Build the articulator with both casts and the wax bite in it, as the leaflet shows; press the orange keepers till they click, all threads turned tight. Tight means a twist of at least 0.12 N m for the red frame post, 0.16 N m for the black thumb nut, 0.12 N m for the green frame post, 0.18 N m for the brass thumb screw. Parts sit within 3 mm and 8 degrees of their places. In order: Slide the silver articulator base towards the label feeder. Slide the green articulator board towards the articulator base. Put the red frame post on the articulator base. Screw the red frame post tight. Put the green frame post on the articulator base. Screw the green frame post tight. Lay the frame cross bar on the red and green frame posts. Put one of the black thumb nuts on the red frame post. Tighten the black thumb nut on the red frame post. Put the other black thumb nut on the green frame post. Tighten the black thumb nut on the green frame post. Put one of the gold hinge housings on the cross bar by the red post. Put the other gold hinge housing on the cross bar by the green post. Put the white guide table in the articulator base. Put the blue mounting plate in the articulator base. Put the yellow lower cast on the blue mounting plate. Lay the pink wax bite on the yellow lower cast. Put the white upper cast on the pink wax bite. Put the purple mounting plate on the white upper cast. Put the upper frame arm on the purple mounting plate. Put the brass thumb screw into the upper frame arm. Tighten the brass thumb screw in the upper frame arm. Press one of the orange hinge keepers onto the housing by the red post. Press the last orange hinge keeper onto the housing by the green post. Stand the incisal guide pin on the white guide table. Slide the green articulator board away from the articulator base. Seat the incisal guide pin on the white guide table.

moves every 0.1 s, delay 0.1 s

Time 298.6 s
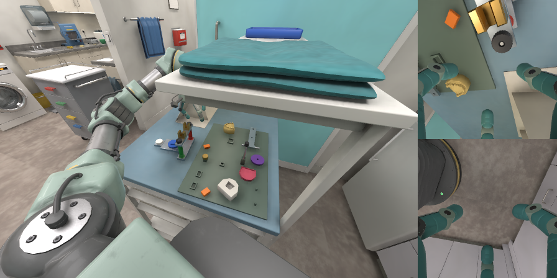C540 R622608210500600500581500441070t500457647i538522647m463521647e617555141 L492589398529595508405529509082t500549646i542475646m458476646e426560349 E534540

L579531514503498506500
L566526512499498511500
L551518510496499513500
L538511509494499514500e571476503
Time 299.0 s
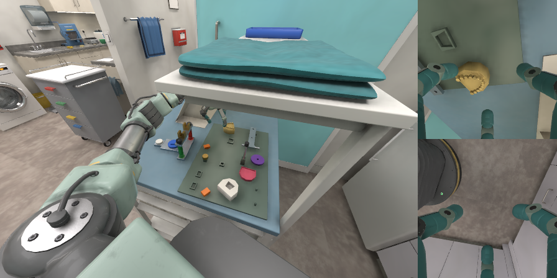C540 R622608210500600500581500441070t500457647i538522647m463521647e616555140 L517600403523597511403522508082t500549646i542475646m458476646e448565354 E534540

L532508509493499514500
L527507509494499514500
L519508508495499511500
L512508507496499509500
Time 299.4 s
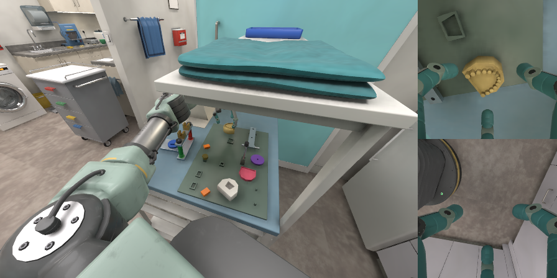C540 R622608210500600500581500441070t500457647i538522647m463521647e616555140 L528603406507600504400507506082t500549646i542475646m458476646e472557354 E534540

L505505505497499506500
L501502502
hold
hold
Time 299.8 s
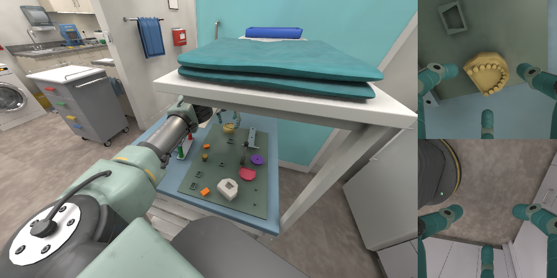C540 R622608210500600500581500441070t500457647i538522647m463521647e616555140 L530605408500600500400500505082t500549646i542475646m458476646e491553349 E534540

hold
hold
hold
hold
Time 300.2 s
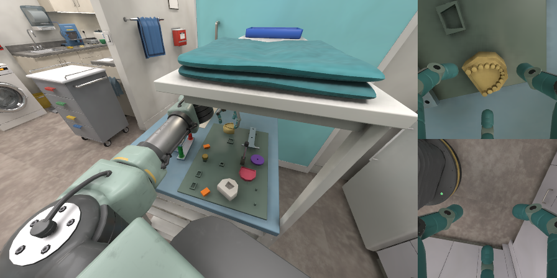C540 R622608210500600500581500441070t500457647i538522647m463521647e616555140 L530605408500600500400500505082t500549646i542475646m458476646e492552349 E534540

hold
L497499497
hold
hold
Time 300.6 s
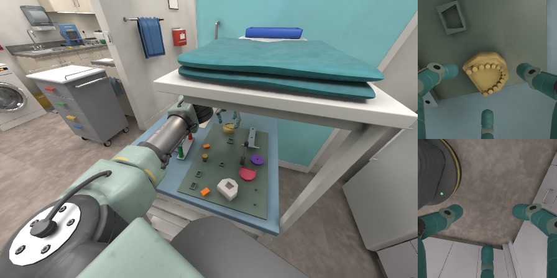C540 R622608210500600500581500441070t500457647i538522647m463521647e616555140 L530605408500600500400500505082t500549646i542475646m458476646e491553349 E534540

L497499498500500500500
hold
hold
L498510497
L498520496
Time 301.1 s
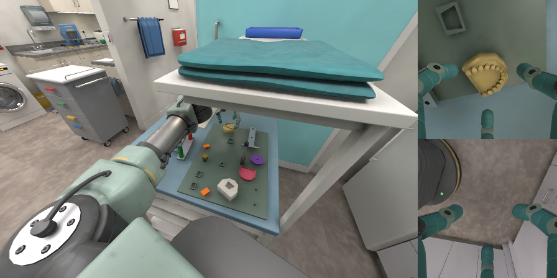C540 R622608210500600500581500441070t500457647i538522647m463521647e616555140 L530605408500600500400500505082t500549646i542475646m458476646e491553349 E534540

L497528496
L497525497
L498516498
hold
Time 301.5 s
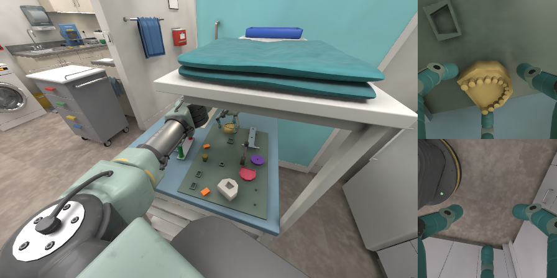C540 R622608210500600500581500441070t500457647i538522647m463521647e616555140 L530614407500600500400500505082t500549646i542475646m458476646e488558350 E534540

hold
Lt500496500i496502500m504502500
L498500498t500488500i490506500m511506500
Lt500488500i490506500
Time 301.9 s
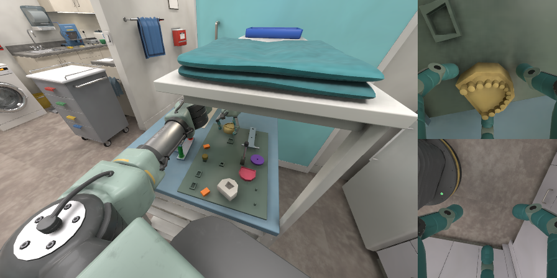C540 R622608210500600500581500441070t500457647i538522647m463521647e616555140 L530615407500600500400500505078t500547646i541476646m460477646e488559350 E534540

Lt500499500i499501500m501501500
Lt500500499i496502499m505502499
Lt500495498i490505497m511506497
Lt500492498i487507497m514507497
L498499499
hold
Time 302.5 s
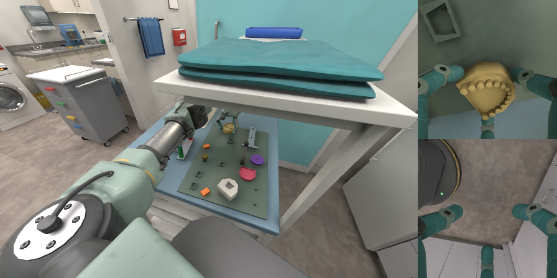C540 R622608210500600500581500441070t500457647i538522647m463521647e616555140 L530615407500600500400500505066t500540646i536480646m464480646e487560350 E534540

Lm512506498
hold
hold
Li487505498
hold
L497499499
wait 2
L498493499
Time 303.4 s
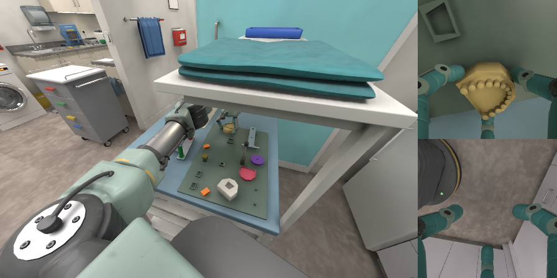C540 R622608210500600500581500441070t500457647i538522647m463521647e616555140 L530615407500600500400500505065t500540646i536481646m464480646e488559350 E534540

L497488498500500499500
L494484497500500494500
L490483495501501488500e452502512
L486484494501501483500
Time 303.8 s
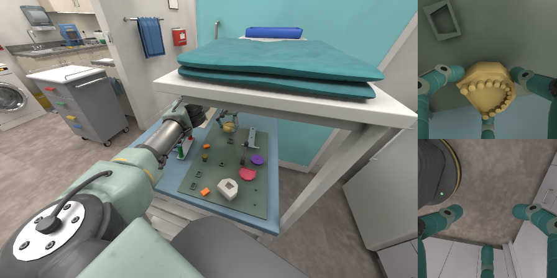C540 R622608210500600500581500441070t500457647i538522647m463521647e616555140 L529612407503600500400503505065t500540646i536480646m464480646e485558351 E534540

L479480492502501477500
L471475490503502471500
L461467488504502468500
L448460487507502470500
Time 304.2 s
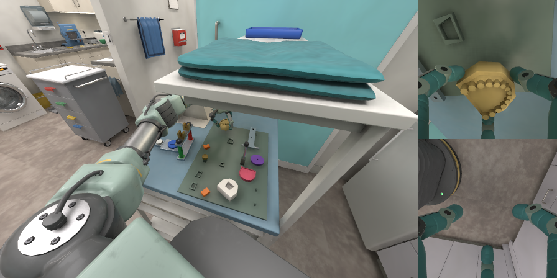C540 R622608210500600500581500441070t500457647i538522647m463521647e616555140 L523606405529596503405529507065t500540646i536481646m464480646e461563355 E534540

L436455487508502476500
L428455488509502488500
L424458490509502501500
L423466491508502514500i487504497m513505497
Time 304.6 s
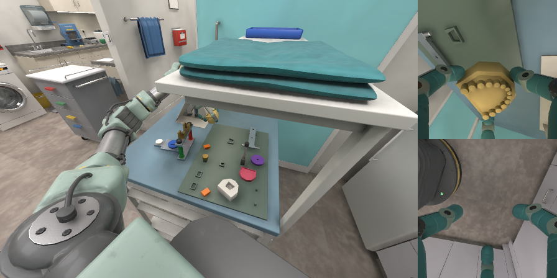C540 R622608210500600500581500441070t500457647i538522647m463521647e617555140 L504592401551585511414550513065t500540646i536481646m464480646e430568349 E534540

L422474492506502523500
L421488489504501529500
L422502484501501532500
L433520472498502531500
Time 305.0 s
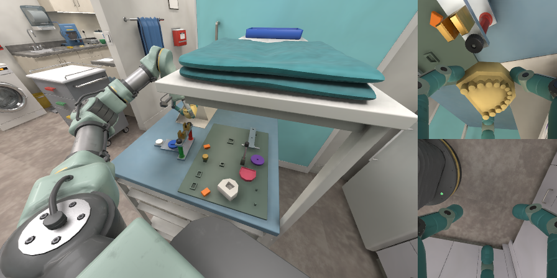C540 R622608210500600500581500441070t500457647i538522647m463521647e617555140 L477585399529594517405526518065t500540646i536480646m464480646e416558344 E534540

L448535460494502528500
L471545450490503520500
L488547447488503512500
L499542458488503504500
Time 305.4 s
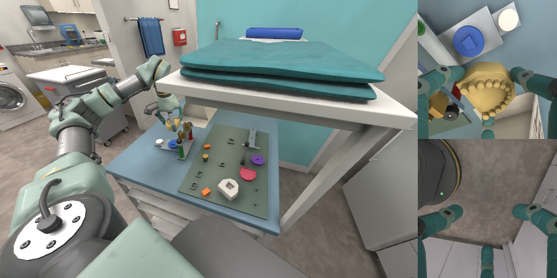C540 R623608210500600500581500441070t500457647i538522647m463521647e617555141 L460597386501599510402499520065t500540646i536480646m464480646e407556338 E534540

L502535473491502500500
L502522488
L501511495
L500502498
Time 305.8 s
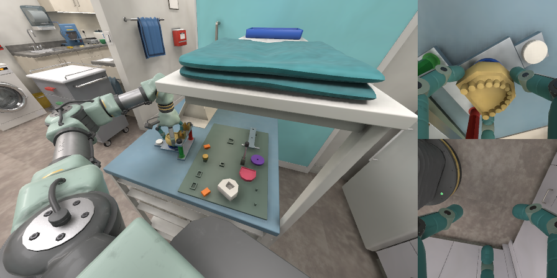C540 R622608210500600500581500441070t500457647i538522647m463521647e617555141 L461608377500600500403500522065t500540646i536480646m464480646e404560336 E534540

hold
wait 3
L501498500m514504497
hold
L501498500
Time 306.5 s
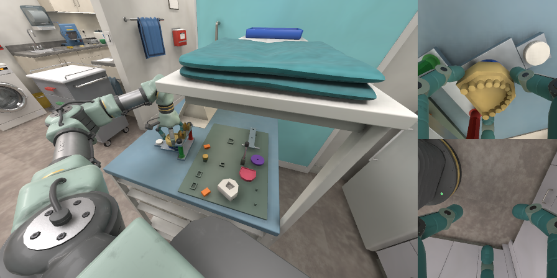C540 R622608210500600500581500441070t500457647i538522647m463521647e617555141 L461609377500600500403500522065t500540646i536480646m464480646e404560336 E534540

hold
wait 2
L500499499
L500501499
L500503499
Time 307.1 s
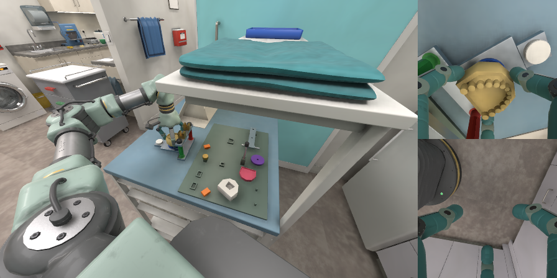C540 R622608210500600500581500441070t500457647i538522647m463521647e617555141 L461609377500600500403500522065t500540646i536480646m464480646e404560336 E534540

L500504499
L500504499
L500504499
L500504499
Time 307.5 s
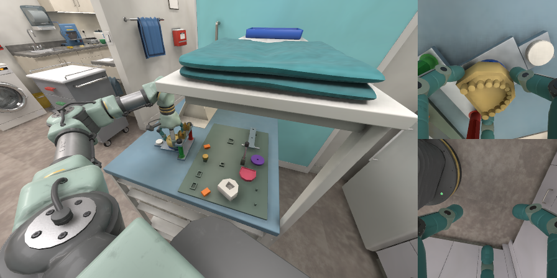C540 R622608210500600500581500441070t500457647i538522647m463521647e617555141 L461611377500600500402500522065t500540646i536480646m464480646e404561336 E534540

L500503499
hold
hold
hold
Lt500497500i493502499m507502499
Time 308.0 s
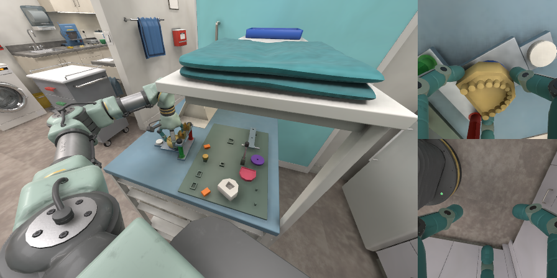C540 R623608211500600500581500441070t500457647i538522647m463521647e617555141 L461612377500600500403500522065t500540646i536480646m464480646e404561336 E534540

L499501499t500501500i500500501m500500501
Lt500501500i501499500m499499500
Lt500503500i502499500m498499500
Lt500504500i503498500m497498500
Li503498500m497498500
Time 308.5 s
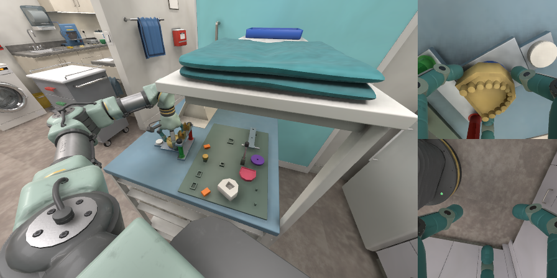C540 R623608211500600500581500441070t500457647i538522647m463521647e617555141 L461612377500600500403500522070t500542646i538479647m462479646e404562336 E534540

Lt500503500
Lm499499500
L500494499i501499500
L500486499t500501501i500499500
L500477500t500503501i501498500m498499500
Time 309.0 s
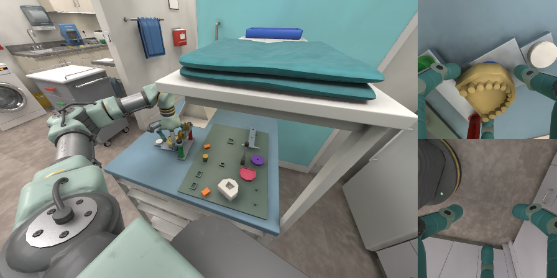C540 R622608211500600500581500441070t500457647i538522647m463521647e617555141 L461612377500600500403500522076t500546646i541478647m460477646e404562336 E534540

L500471500
L494469494498505500500m499499500
L483469484493516501500
L472473470488527502500i501500500
